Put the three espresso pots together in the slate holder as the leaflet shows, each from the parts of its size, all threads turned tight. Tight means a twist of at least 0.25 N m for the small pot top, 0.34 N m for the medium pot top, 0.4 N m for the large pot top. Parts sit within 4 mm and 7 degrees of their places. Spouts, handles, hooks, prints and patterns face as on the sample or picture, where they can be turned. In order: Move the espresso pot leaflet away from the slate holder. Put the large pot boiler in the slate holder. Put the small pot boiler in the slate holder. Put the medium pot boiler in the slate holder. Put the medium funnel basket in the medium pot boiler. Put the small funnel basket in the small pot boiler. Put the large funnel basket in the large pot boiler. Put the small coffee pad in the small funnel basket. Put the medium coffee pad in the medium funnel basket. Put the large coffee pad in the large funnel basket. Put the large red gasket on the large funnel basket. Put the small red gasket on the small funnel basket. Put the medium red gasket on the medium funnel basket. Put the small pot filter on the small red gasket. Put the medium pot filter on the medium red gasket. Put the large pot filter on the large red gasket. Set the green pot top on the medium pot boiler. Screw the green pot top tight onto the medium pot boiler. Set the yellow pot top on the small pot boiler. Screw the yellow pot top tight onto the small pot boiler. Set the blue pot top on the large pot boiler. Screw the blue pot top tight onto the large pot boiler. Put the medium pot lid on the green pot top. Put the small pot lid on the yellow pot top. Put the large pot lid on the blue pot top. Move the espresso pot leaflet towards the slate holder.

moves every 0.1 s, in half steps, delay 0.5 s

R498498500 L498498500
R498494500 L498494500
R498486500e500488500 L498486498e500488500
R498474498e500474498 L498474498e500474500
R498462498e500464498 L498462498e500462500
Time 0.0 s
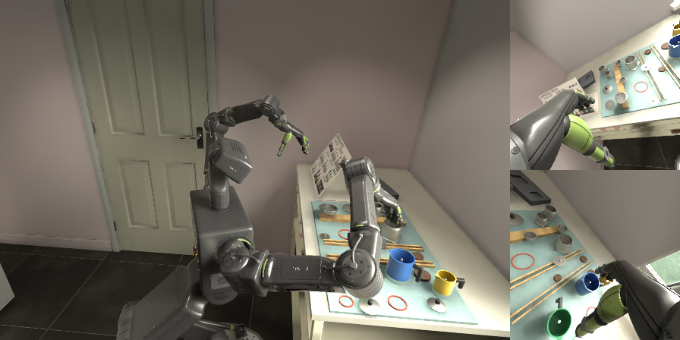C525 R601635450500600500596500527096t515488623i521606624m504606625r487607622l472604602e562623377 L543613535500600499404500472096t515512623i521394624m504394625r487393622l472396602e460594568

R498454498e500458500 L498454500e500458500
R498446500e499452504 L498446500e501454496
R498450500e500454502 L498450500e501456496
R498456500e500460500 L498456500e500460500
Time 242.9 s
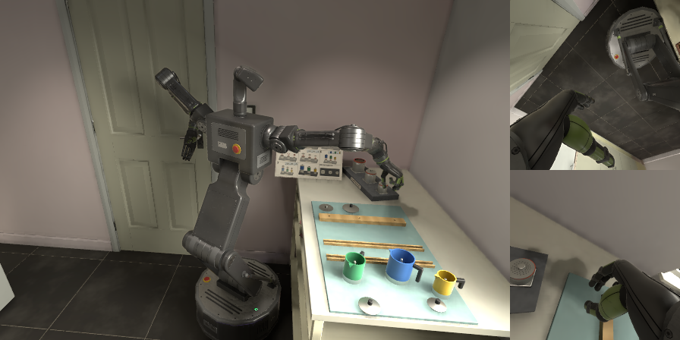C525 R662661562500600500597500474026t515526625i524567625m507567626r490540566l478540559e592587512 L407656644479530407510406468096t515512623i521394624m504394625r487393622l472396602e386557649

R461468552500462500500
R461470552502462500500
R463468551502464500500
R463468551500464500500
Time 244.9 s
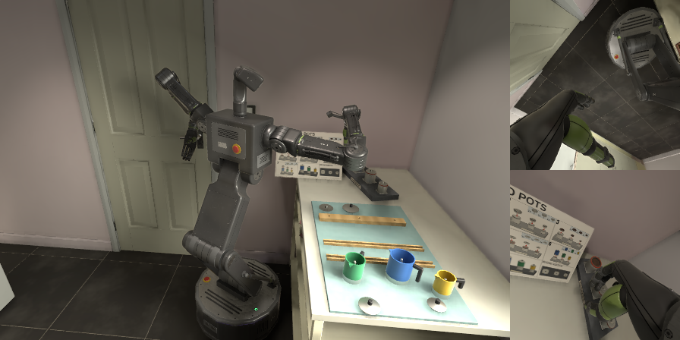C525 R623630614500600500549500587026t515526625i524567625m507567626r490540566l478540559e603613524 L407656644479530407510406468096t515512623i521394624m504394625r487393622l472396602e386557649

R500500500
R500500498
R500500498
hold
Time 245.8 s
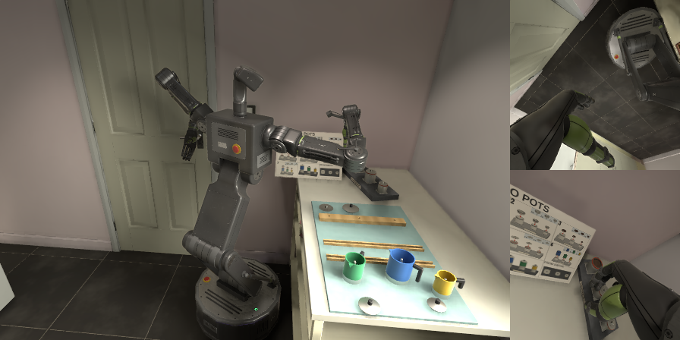C525 R622631614500600500549500587026t515526625i524567625m507567626r490540566l478540559e603612523 L407656644479530407510406468096t515512623i521394624m504394625r487393622l472396602e386557649

R520516524502494504500e508510517
R523518532504492504500e511516527
R524522541504490502500e514522540
R526522547502488500500e516514544
R523520551500488500500e516504544
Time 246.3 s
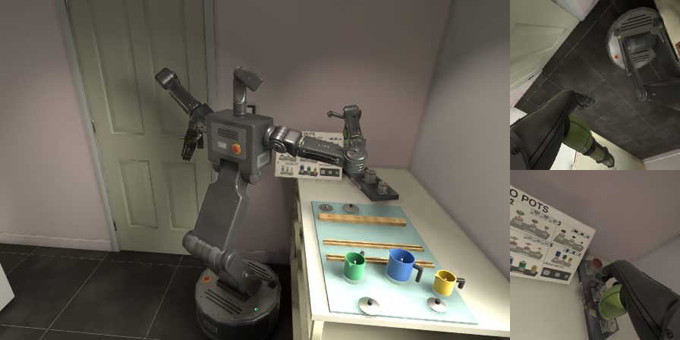C525 R624632616499600501548500588026t515526625i524567625m507567626r490540566l478540559e603614525 L407656644479530407510406468096t515512623i521394624m504394625r487393622l472396602e386557649

R519516550498488498500e516500546
R515512548498488496500e512498539
R512508539499490494500e510496537
R509504527499492494500e507492527
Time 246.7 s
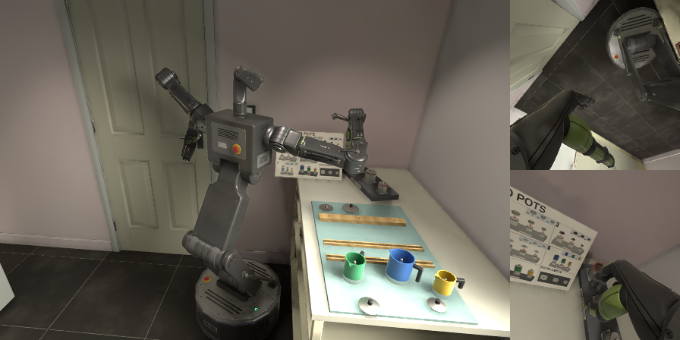C525 R630637624496600502541500591026t515526625i524567625m507567626r490540566l478540559e606618533 L407656644479530407510406468096t515512623i521394624m504394625r487393622l472396602e386557649

R505502515
R502498504500498498500
R500498500
hold
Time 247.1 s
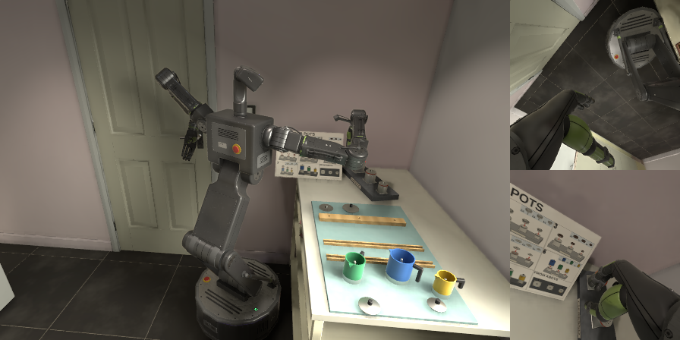C525 R634640635498600500532500595026t515526625i524567625m507567626r490540566l478540559e609618543 L407656644479530407510406468096t515512623i521394624m504394625r487393622l472396602e386557649

hold
hold
hold
hold
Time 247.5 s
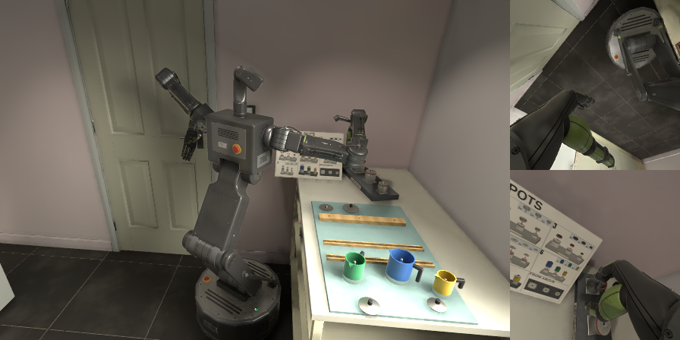C525 R635641637500600500530500595026t515526625i524567625m507567626r490540566l478540559e610617545 L407656644479530407510406468096t515512623i521394624m504394625r487393622l472396602e386557649

R498498498
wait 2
R506504484502502500500
R513512465502504500500
R524524442500506500500
R533532425500508500500
R538538415500508500500
R539540413500508500500
R539540413500510500500
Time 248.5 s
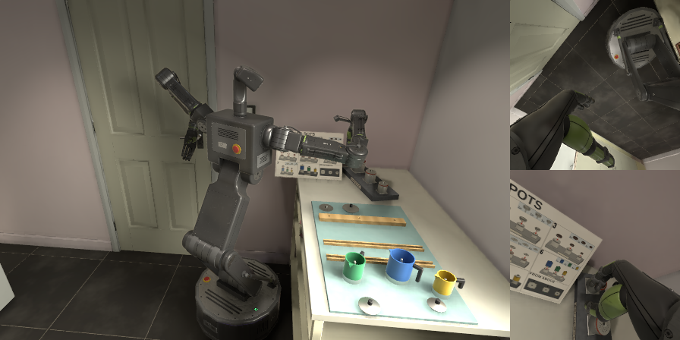C525 R636642634500600500531500595026t515526625i524567625m507567626r490540566l478540559e609617541 L407656645479530407510406468096t515512623i521394624m504394625r487393622l472396602e386557649

R541540414500510500500
R540540416500510500500
R540540416500510500500
R541540414500508500500
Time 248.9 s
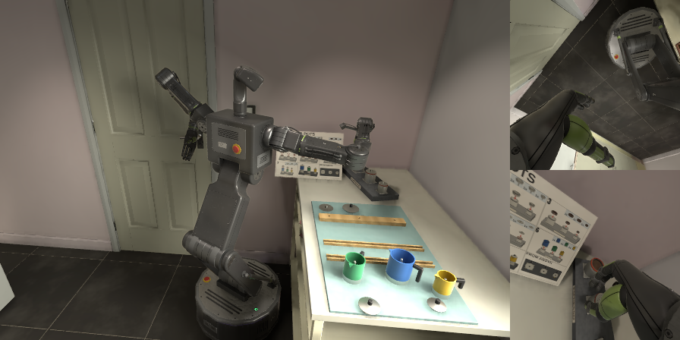C525 R643649618500600500536500593026t515526625i524567625m507567626r490540566l478540559e604611526 L407656644479530407510406468096t515512623i521394624m504394625r487393622l472396602e386557649

R541540414500508500500
R541540414498510500500
R540540416498510500500
R540540416500510500500
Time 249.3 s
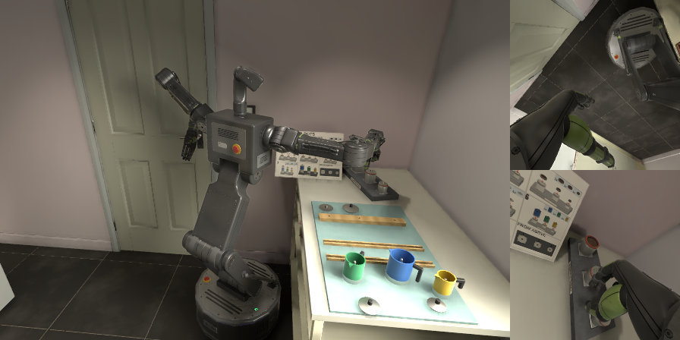C525 R652659599500600501543499590026t515526625i524567625m507567626r490540566l478540559e598603516 L407656644479530407510406468096t515512623i521394624m504394625r487393622l472396602e386557649

R540540416500510500500
R538538419500508498500
R535534427498506498500
R526526444498506500500
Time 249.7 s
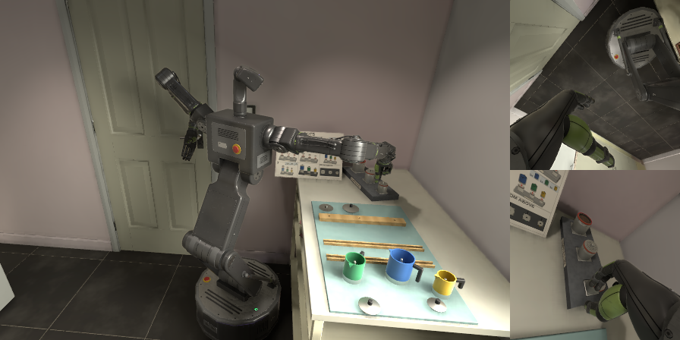C525 R661668579500600500550500587026t515526625i524567625m507567626r490540566l478540559e595599512 L407656644479530407510406468096t515512623i521394624m504394625r487393622l472396602e386557649

R515516465
R508506483500502500500
hold
hold
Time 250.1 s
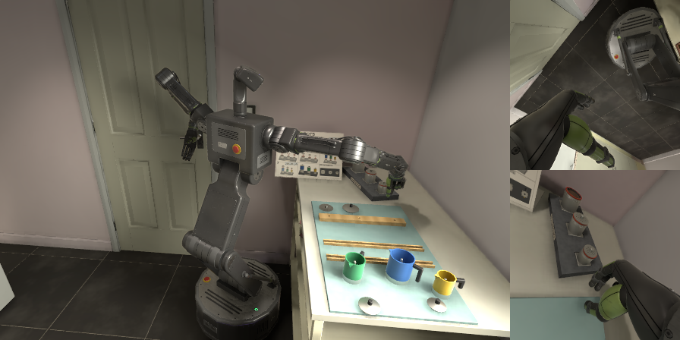C525 R670677560500600501555499583026t515526625i524567625m507567626r490540566l478540559e595601512 L407656644479530407510406468096t515512623i521394624m504394625r487393622l472396602e386557649

hold
hold
hold
R498498504
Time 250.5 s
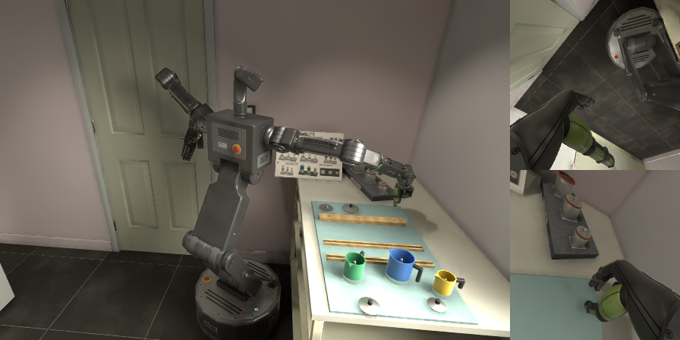C525 R673680553500600501557499582026t515526625i524567625m507567626r490540566l478540559e596603513 L407656644479530407510406468096t515512623i521394624m504394625r487393622l472396602e386557649

hold
hold
R500498502
hold
hold
